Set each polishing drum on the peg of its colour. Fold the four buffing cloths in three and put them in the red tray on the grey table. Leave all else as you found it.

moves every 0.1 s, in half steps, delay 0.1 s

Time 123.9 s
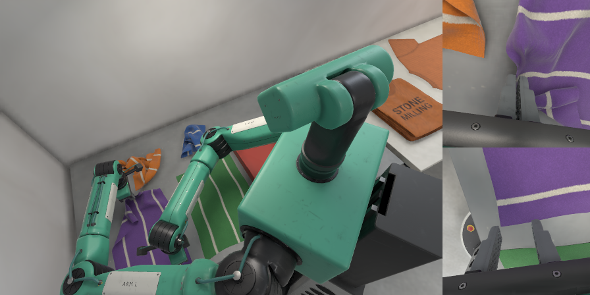C553 R445724303500600500459500591038e482675387 L386728361500600500541500409003e407658271

L498506511
hold
hold
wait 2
L503498502500500500519
hold
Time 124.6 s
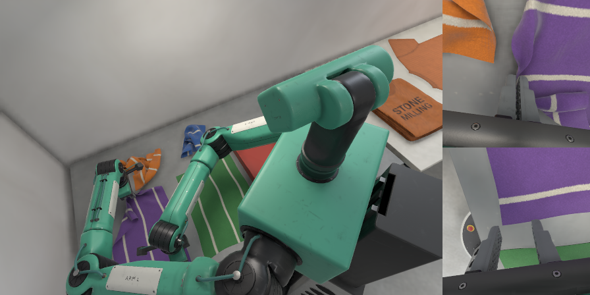C553 R445724303500600500459500591038e482675387 L385731364500600500541500409003e408659275

hold
L503498499
L503496499500500500524
L503494499
L502484501
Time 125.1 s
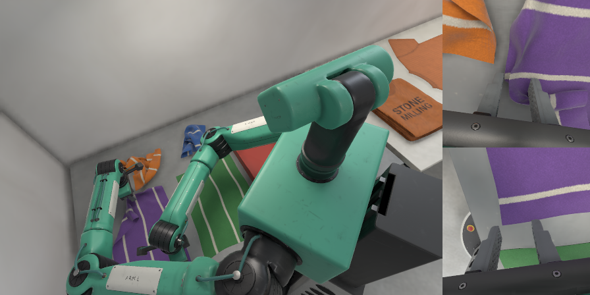C553 R445724303500600500459500591038e482675387 L385731364500600500541500409043e408659275

L502468501
L502454489
L498448468e489472472
L493454449
L490470431
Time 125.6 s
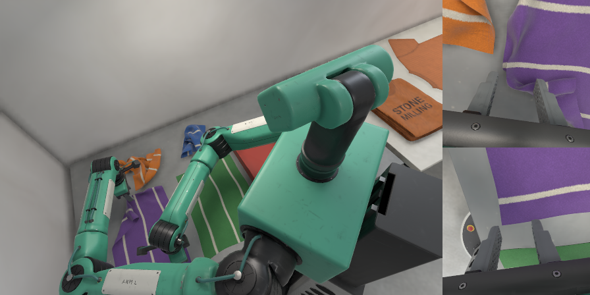C553 R445724303500600500459500591038e482675387 L385722361500600500541500409046e406655271

L490482424
L490486424
L493488435
L495490450
L497492470
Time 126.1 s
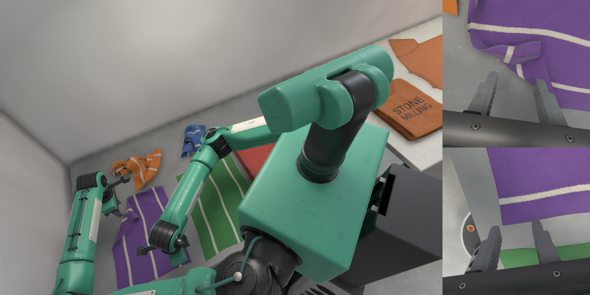C553 R445724303500600500459500591038e482675387 L382717342500600501541501409046e406652252

L500496488
hold
hold
hold
L504498500500492500500
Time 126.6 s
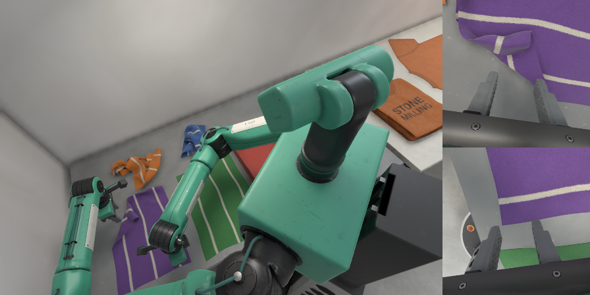C553 R445724303500600500459500591038e482675387 L381716338500600500541500409046e406651249

L504500500500482500500
L505502503500474500500
L507504504499468502503e499502509
L507504504499466502500e500500504
L507504504500466500500
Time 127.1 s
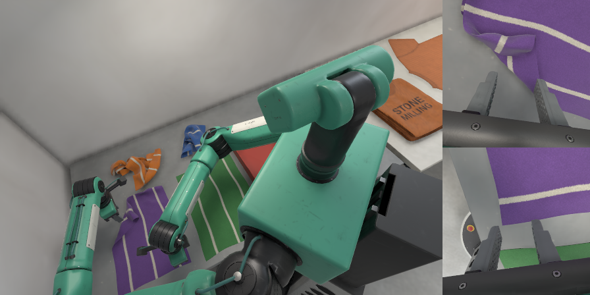C553 R445724303500600500459500591038e482675387 L382717338500600500557500418049e407652249

L508504502500466500500
L506504501500466500500
L508504502500466500500
L507504504500466500503
L507504504500466500500
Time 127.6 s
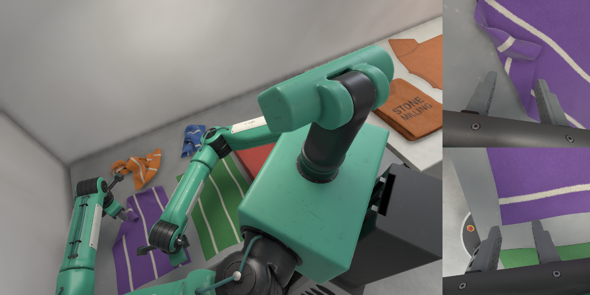C553 R445724303500600500459500591038e482675387 L383719339500600500580500441049e407653250

L506504501500466500500
L508504502500466500500
L507504504500466500500
L507504504500466500500
L508504502500466500500e501504503
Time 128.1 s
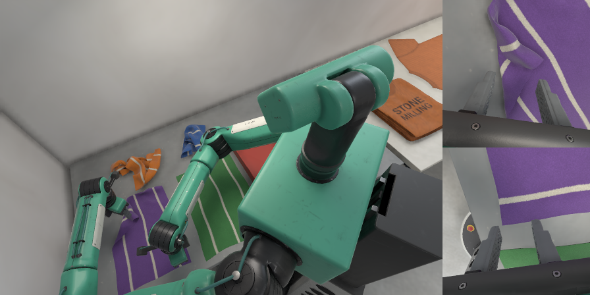C553 R445724303500600500459500591038e482675387 L384721340500600500595500469052e407656250

L508506502500466500500e500502504
L507504504500464500503
L507504504500464500500
L507504504500466500500
L507504504500466500500
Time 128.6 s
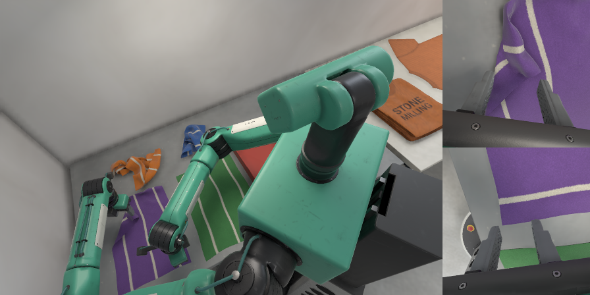C553 R445724303500600500459500591038e482675387 L385723340500600500600500502055e408657251

L508504502500466500500
L506504501500466500500
L506504501500468500500
L505504503499474502500
L505502503499482502500
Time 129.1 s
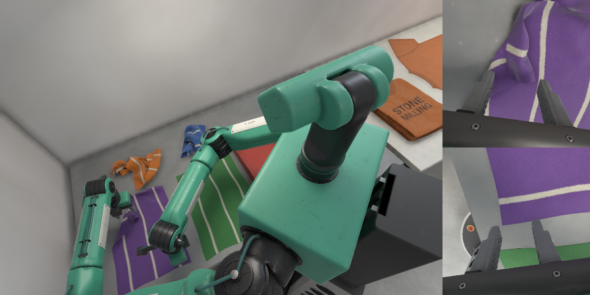C553 R445724303500600500459500591038e482675387 L386724341501600500594499534055e408660251

hold
L503498499500498500500
hold
hold
L513522498500500500497
